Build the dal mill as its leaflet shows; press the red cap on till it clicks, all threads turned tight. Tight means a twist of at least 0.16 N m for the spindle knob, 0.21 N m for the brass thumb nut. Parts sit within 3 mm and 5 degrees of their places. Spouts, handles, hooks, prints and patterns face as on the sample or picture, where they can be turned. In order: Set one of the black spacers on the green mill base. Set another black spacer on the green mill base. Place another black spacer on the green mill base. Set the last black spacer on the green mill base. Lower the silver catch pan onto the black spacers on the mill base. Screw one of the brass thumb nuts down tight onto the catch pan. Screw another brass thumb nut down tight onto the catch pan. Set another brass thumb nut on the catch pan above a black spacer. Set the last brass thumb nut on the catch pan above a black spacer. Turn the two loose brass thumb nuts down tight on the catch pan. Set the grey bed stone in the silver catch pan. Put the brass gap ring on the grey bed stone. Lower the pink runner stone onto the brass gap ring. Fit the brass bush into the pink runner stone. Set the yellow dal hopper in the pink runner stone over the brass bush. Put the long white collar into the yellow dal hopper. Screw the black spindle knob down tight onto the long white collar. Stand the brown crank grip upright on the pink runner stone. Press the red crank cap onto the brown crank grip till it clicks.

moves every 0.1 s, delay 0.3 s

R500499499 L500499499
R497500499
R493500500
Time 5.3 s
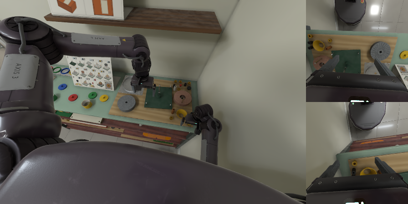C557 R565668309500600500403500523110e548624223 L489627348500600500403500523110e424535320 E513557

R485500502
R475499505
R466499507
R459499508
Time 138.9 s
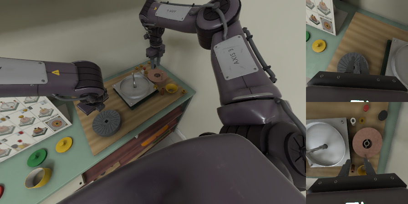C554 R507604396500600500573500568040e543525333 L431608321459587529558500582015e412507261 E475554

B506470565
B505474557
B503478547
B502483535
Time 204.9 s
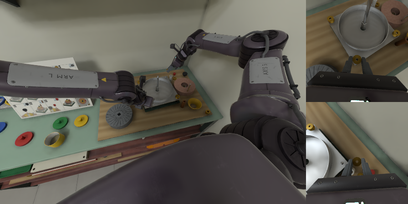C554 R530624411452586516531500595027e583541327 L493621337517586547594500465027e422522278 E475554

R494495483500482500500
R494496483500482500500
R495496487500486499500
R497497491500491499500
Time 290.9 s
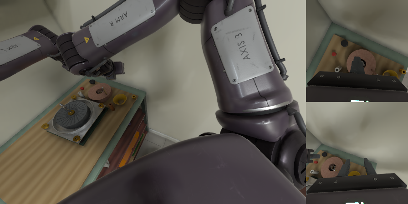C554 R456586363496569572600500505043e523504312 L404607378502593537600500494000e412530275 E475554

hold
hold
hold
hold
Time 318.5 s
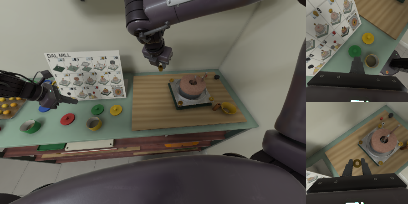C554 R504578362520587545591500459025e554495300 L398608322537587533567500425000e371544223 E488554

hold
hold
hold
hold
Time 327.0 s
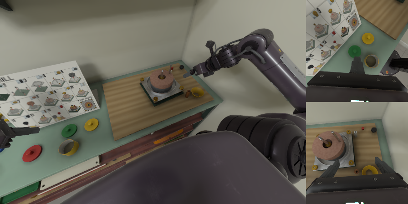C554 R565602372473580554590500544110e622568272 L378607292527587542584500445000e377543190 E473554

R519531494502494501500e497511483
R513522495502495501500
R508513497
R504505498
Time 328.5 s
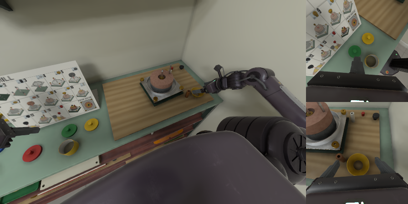C554 R579624368463577552582500558110e621573259 L378607292527587542584500445000e377543190 E473554

hold
R500504499
R500509499
R500516500
R500520499e499504500
R500517499
R500511499
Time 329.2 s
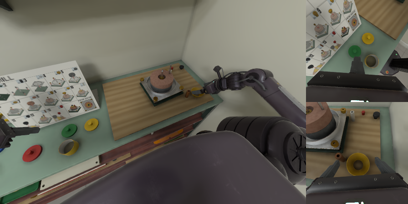C554 R579626368463577552582500558110e621573259 L378607292527587542584500445000e377543190 E473554

hold
R501501499
hold
R500499499500500500471
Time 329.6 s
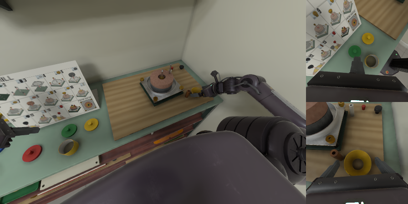C554 R578633368463577552582500558110e621574259 L378607292527587542584500445000e377543190 E473554

hold
hold
hold
hold
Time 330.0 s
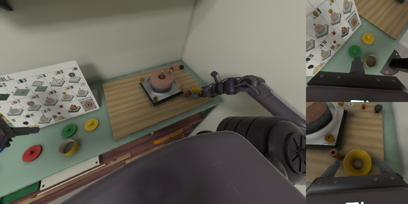C554 R579634368463577552582500558110e621574259 L378607292527587542584500445000e377543190 E473554

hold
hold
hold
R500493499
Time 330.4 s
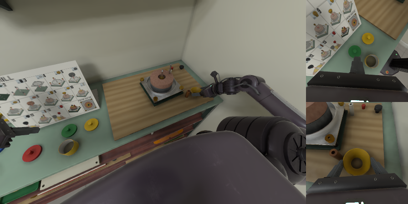C554 R579634368463577552582500558083e621574259 L378607292527587542584500445000e377543190 E473554

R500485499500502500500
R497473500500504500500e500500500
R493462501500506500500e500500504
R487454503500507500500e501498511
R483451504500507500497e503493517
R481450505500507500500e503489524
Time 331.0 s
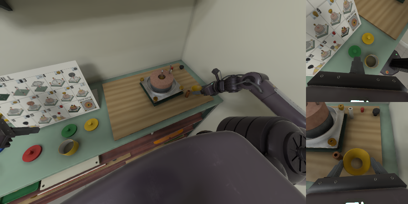C554 R578625368465577554584500554083e621573259 L378607292527587542584500445000e377543190 E473554

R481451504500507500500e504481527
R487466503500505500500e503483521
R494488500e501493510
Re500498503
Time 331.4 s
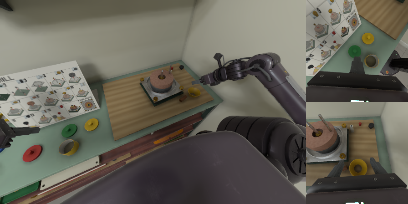C554 R571606370471577557589500546081e621571265 L378608292527587542584500445000e377543190 E473554

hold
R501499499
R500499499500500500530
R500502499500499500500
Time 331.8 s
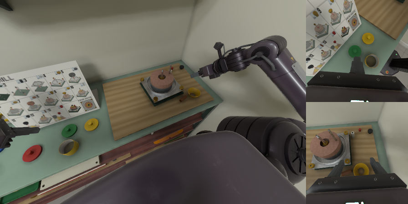C554 R567598371473577558591500542080e622567271 L378607292527587542584500445000e377543190 E473554

R502507498500497500500
R504516496499493499500
R505525495498488499500
R506532495497485499500e500502496
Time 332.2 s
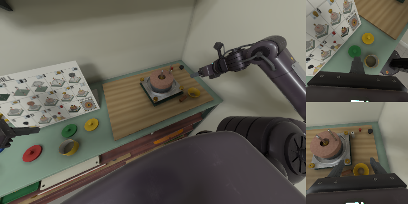C554 R567598371473577558591500542080e622567270 L378608292527587542584500445000e377543190 E473554

R507535494498483498500e500500499
R507535494498483498500e501496501
R507533494498484498500e501494505
R506525495499488498500e500496507
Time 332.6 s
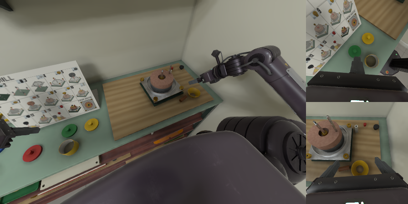C554 R570611369464579549580500559110e622567268 L378608292527587542584500445000e377544190 E473554

R504516496499492499500
R501508497
R501502498500499500500
R500499499
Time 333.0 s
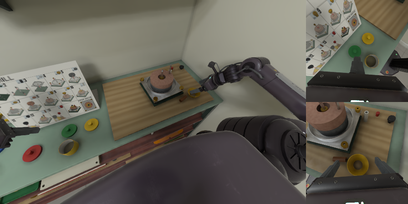C554 R572623367457581539567500574110e623566269 L378607292527587542584500445000e377543190 E473554

hold
hold
hold
hold
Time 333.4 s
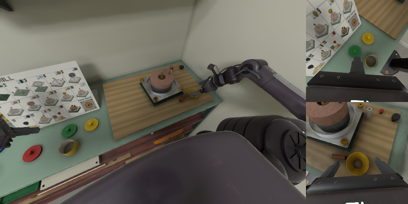C554 R573625367456582537564500577110e623565269 L378608292527587542584500445000e377543190 E473554

hold
R500503499
R500509499
R500516498
R500520498
R501517499e499503504
R501511499
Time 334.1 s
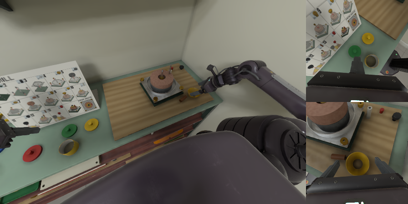C554 R572628367456582537564500577110e623565270 L378608292527587542584500445000e377543190 E473554

hold
R500501498
hold
R500499499500500499471
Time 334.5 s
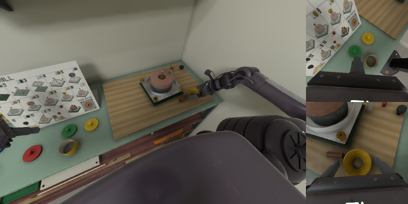C554 R572635367456582537564500577110e622566270 L378608292527587542584500445000e377543190 E473554

hold
hold
hold
hold
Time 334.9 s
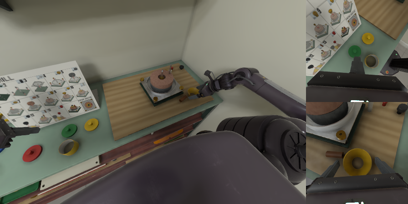C554 R572635367456582537564500577110e623565270 L378607292527587542584500445000e377543190 E473554

hold
hold
hold
R500493499
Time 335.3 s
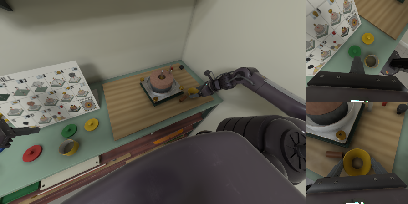C554 R572635367456582537564500577083e623565270 L378608292527587542584500445000e377543190 E473554

R500485499
R500473499500502500500
R499463500500505501500e500501499
R494455502500509500500e499503503
R488451504500512500500e499500509
R484450505500512500500e500490515
